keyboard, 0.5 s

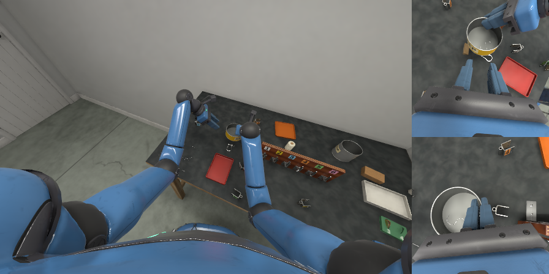R 209 620 509, 13 77 62, 98 -1 -20, 7. L 54 566 517, 66 75 0, 0 0 -100, 33. Base. Camera 745, 0 80 60, 100 0 0

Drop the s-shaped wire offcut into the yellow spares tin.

R> d117 r12 w23 e11 x7 L> a57 r2 s18 q19 z10
